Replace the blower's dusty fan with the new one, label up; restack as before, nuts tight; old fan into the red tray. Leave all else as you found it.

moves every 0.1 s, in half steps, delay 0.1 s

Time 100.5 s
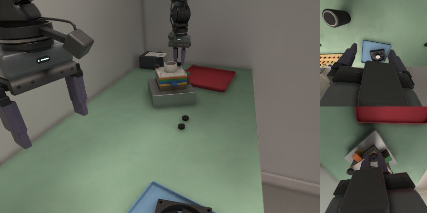C529 R519579489499600500596500471024e574464513 L456550321500600500552500585094e472463253

hold
hold
R500484500
R499466496500506500500
R494454475500526500500
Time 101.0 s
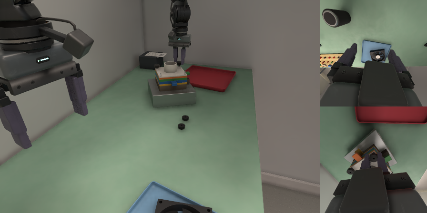C529 R519576489499600500595501470024e575462513 L456550320500600500552500585094e472463253

R490450449500550498500
R484462424500564498500e462492497
R479478406500568500500e440500492
R480492398500570500500
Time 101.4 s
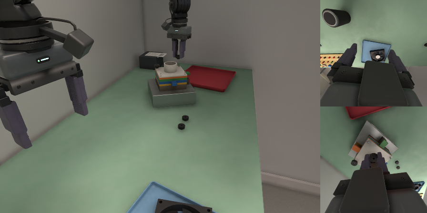C529 R516567473499600500573500431024e567461512 L456551321500600500552500585094e472463253

R482500399500572500500
R480512400498572500500
R480524402498570500500
R482540410500570498500
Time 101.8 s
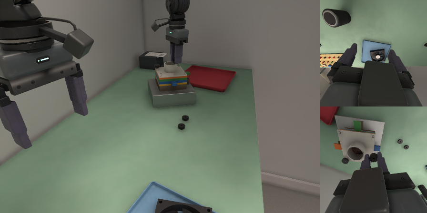C529 R513568453499600500533500406024e550468506 L456550321500600500552500585094e472463253

R483556420500572500500
R486572431500572500500e446564453
R488582443500572500500
R491588453500570500500
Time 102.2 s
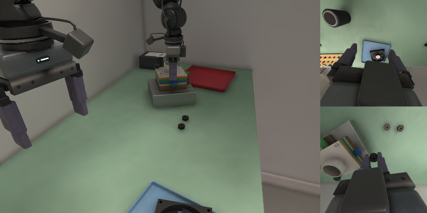C529 R509582436500600500479500402024e537483495 L456550321500600500552500585094e472463253

R493592461500570502500
R494590468500566502500
R496584474500562500500
R496566483500548500500
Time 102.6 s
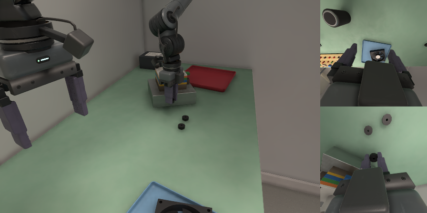C529 R508605427501600500429500430024e537499486 L456550320500600500552500585094e472463253

R498546490500532502500
R498530500500516502500
R500520500
hold
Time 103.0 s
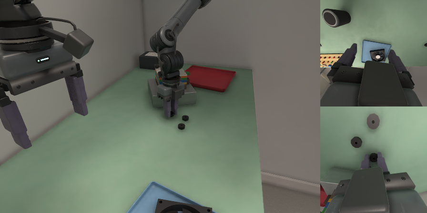C529 R507612426500600500419500442024e538505483 L456550320500600500552500585094e472463253

R500502500
hold
hold
R500500500500500500512
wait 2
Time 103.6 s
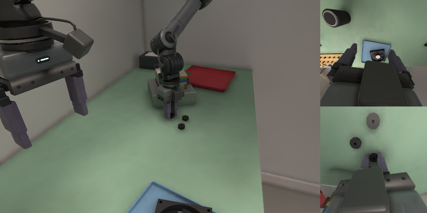C529 R507613426500600500419500441024e538505483 L456550321500600500552500585094e472463253

hold
hold
hold
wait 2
R500484500
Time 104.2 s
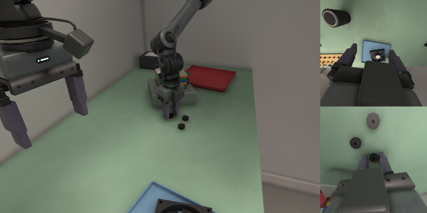C529 R507613426500600500419500441036e538505483 L456550321500600500552500585094e472463253

R500466500500506500500
R498448507500536500500e505482519
R497434513500570500500e512480526
R495422522500588500500
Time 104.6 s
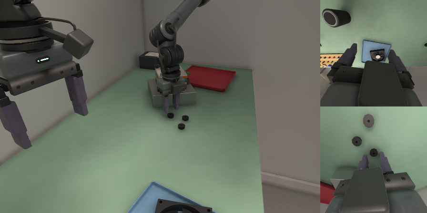C529 R507602427499600500406499466036e540501487 L456550320500600500552500585094e472463253

R493418531500596498500e512464532
R492418537500600498500e492432535
R489420542500600500500e486414536
R487426548500600500500e494412536
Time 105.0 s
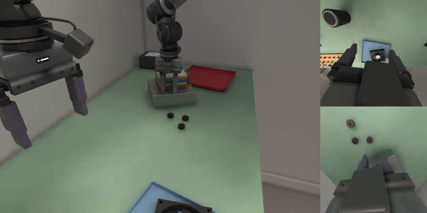C529 R505583435499600500408499539036e540488494 L456550321500600500552500585094e472463253

R487434557500600498500e504416534
R483444568500598498500e520432532
R483456576500598498500e539458532
R480472581500600498500e546482528
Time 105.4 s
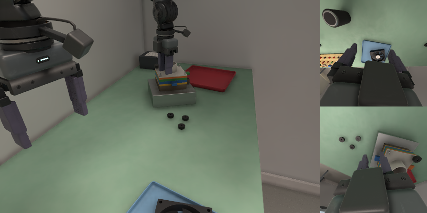C529 R501570452500600500469500595036e545474502 L456550321500600500552500585094e472463253

R479484585500600500500e538480522
R480492587500598500500e531472519
R478496588500598500500e528486514
R479502583500594500500e527502510
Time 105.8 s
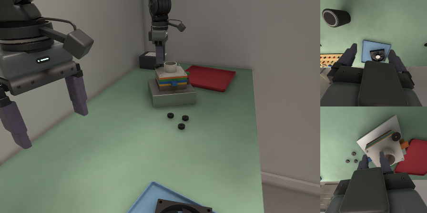C529 R497568469500600500535500594036e552470506 L456550321500600500552500585094e472463253

R482506578500588500500e522508507
R486508561500570500500e515508504
R490510544500550500500e509506502
R493510524500532500500
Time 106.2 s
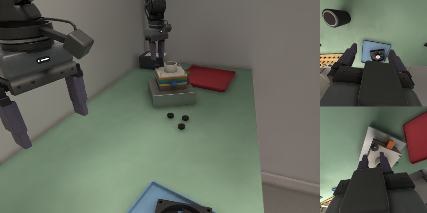C529 R493570483500600499579500561036e556471507 L456550321500600500552500585094e472463253

R497510511502520500500
R499508502
hold
hold
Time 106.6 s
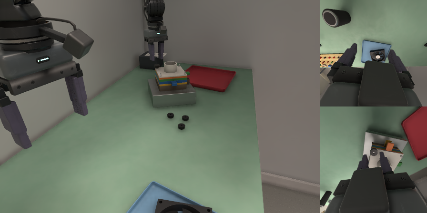C529 R493571484500600500584500554036e555472507 L456550320500600500552500585094e472463253

hold
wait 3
R500502500500490500500
R500504500500478500500
R500506500500464500500
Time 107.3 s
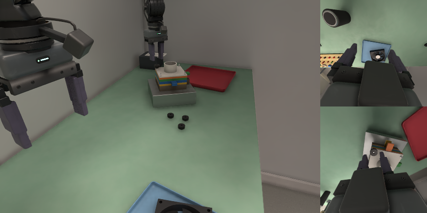C529 R493572484500600500581500559036e555472507 L456550321500600500552500585094e472463253

R500508500498450500500
R500510500498440500500
R502512500500438502500e494490499
R500510500500442502500
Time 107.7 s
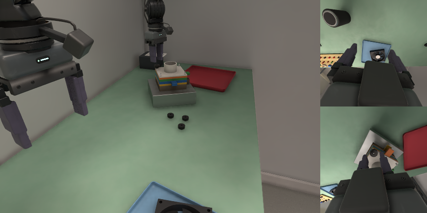C529 R493574484500600500546501589036e554471507 L456550321500600500552500585094e472463253

R500510502500450500500
R500520500500468500500
R500526498500484500500
R500522500
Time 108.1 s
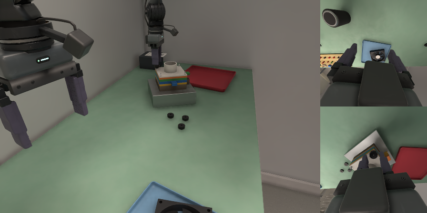C529 R493577484500600499522501597036e553472506 L456550321500600500552500585094e472463253

R500516502
hold
hold
R500500498
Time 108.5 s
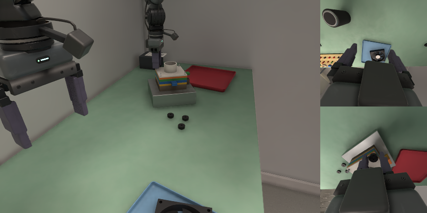C529 R493580484500600499521501598036e553473506 L456550321500600500552500585094e472463253

hold
hold
hold
R500500500500500500464
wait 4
R500500500
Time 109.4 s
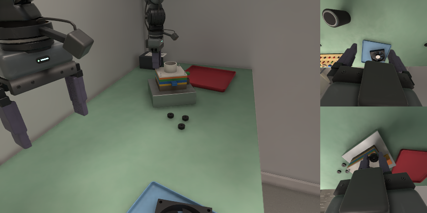C529 R493580484500600500521500598024e553473506 L456550321500600500552500585094e472463253

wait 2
R500502500
R500506500
R500508500500474500500
R500508500500430500500e489486498
R500508500500398500500e485480497
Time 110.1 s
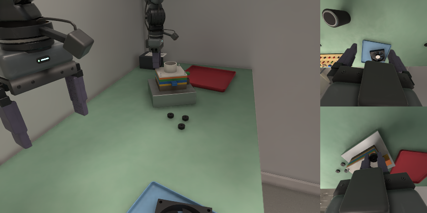C529 R493580484500600499506501600024e552472506 L456550321500600500552500585094e472463253

R500508500500388502500e485480497
R500508500500386502500e483478496
R500508500500386502500
R500506500500388502500
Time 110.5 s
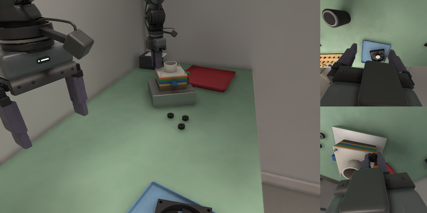C529 R493580484500600499422500563024e548466505 L456550321500600500552500585094e472463253

R500506500500388502500e496496499
R500504500500388502500e500504500
R500502500500388502500e500500500
R500502500500386502500e507502502
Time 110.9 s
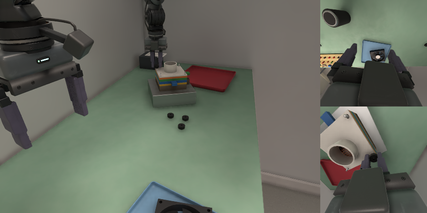C529 R493580484500600500400500494024e547465505 L456550321500600500552500585094e472463253

R500500500500386502500
R500500500499388502500e502500501
R500500500499388502500
R500500500499388502500e509502504
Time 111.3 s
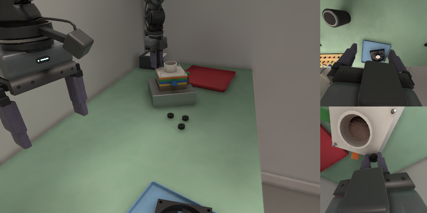C529 R493580484500600500449500414024e547464504 L456550321500600500552500585094e472463253

R500500500499388502500e509506504
R500500500498390500500e507502502
R500500500498388500500e500498500
R500500500498388500500e502498501
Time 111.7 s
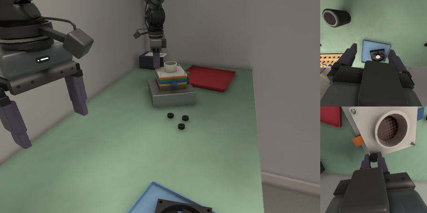C529 R493580484500600500532500405024e547465505 L456550321500600500552500585094e472463253

R500500500498388500500e507502502
R500500500498390500500
R500500500498388500500e500498500
R500498500498414500500e507506502
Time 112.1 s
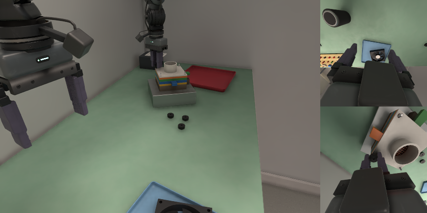C529 R493580484500600500588500452024e547464505 L456550321500600500552500585094e472463253

R500500500500460500500
hold
hold
R500500500498500500510
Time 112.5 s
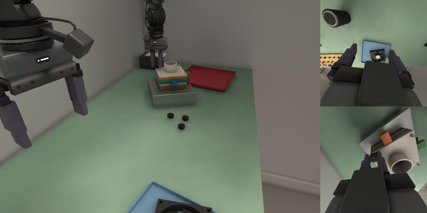C529 R493580484500600500598500479024e548465505 L456550321500600500552500585094e472462253

R500500500498500500508
hold
hold
R500500500500508500500
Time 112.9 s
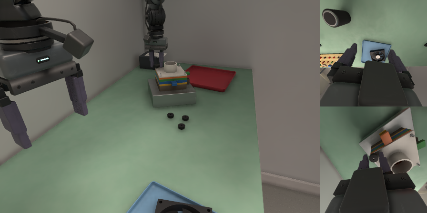C529 R493580484500600500598500479032e548465505 L456550321500600500552500585094e472462253

R500500500500546500500
R500500500500588500500
R502500500500606500500
R500500500500610500500
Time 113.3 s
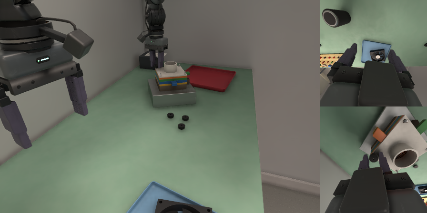C529 R493580484500600500564500423032e550469506 L456550320500600500552500585094e472462253

R500500500500610500500
R500500500498610500500
R500500500500610500500e511518502
R500500500500610498500
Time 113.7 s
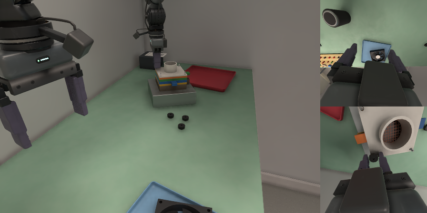C529 R493580484500600500495500400032e553474506 L456551321500600500552500585094e472463253

R498500499500610500500
R500500502500610500500
R502500500500610500500e510516500
R500500500500610500500
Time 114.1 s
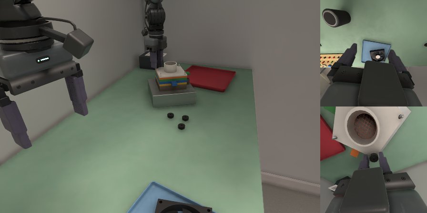C529 R493580484500600500422500438032e555478506 L456550321500600500552500585094e472463253

R498500500500610500500
R500502500500610500500
R500500500500610500500
R500500500498610500500e506512499
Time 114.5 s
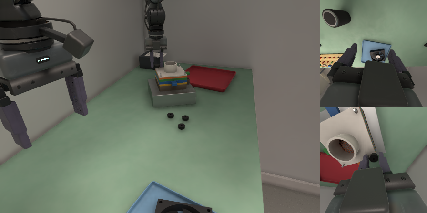C529 R493580484500600500402499517032e557483505 L456550320500600500552500585094e472463253

R500500500498610500500
R500500500500610500500
R500500500500610498500e501508498
R500500500500610498500e498500499
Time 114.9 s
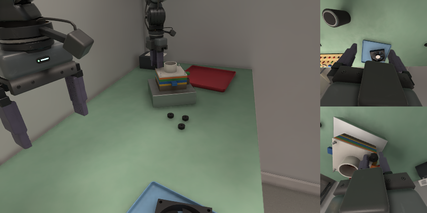C529 R493580484500600500448500585032e558485505 L456550320500600500552500585094e472463253

R498500500500610500500
R500502498500610500500e498496500
R502500500500610500500
R499498502500610500500e504506499
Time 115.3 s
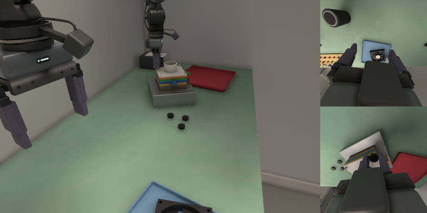C529 R493580484500600500529500596032e558485505 L456550321500600500552500585094e472463253

R502502500498608500500
R500500500500602500500
R502500500500564500500
hold
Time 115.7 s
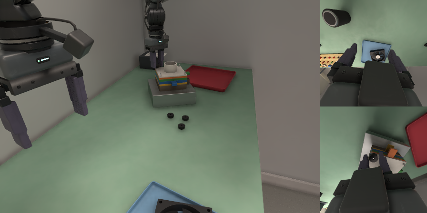C529 R493580484499600500584500554032e559489504 L456550320500600500552500585094e472463253

hold
hold
R498500500500500500488
hold
hold
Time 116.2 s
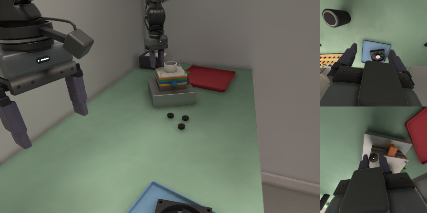C529 R493580484499600500584501554032e560489504 L456550321500600500552500585094e472463253

hold
hold
hold
R500500500500492500500
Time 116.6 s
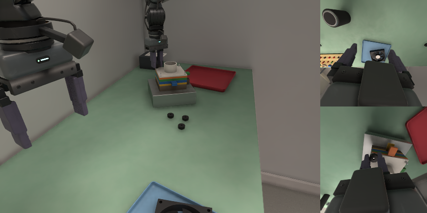C529 R493580484499600500584501554024e559489504 L456550321500600500552500585094e472463253

R500500500500454500493
R500500500500412500504e495482505
R500500500500394500500
R502500500500390500500
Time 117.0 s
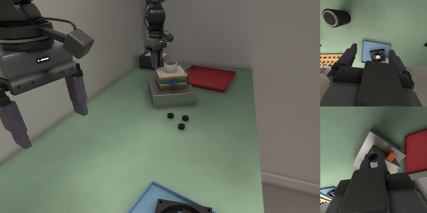C529 R493580484499600500543501590024e558486505 L456550321500600500552500585094e472463253

R502500500500390500500
R500500500500390500500e491478504
R500500500500390500500
R500500500500390500500
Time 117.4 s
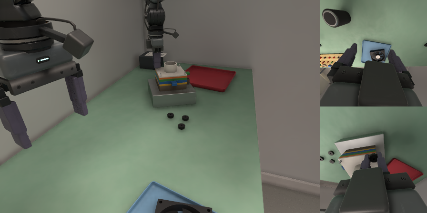C529 R493580484500600499460501592024e557482505 L456550321500600500552500585094e472463253

R500498500500390502500
R500498500500390502500
R500498500500390502500e488474503
R500498500500390502500
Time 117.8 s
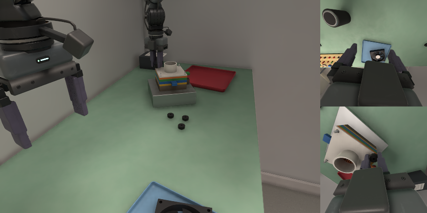C529 R493580484500600499405500531024e555478506 L456550320500600500552500585094e472463253

R500498500500390502500
R500498500500390502500
R500498500500390502500
R500498500500390502500e492474502
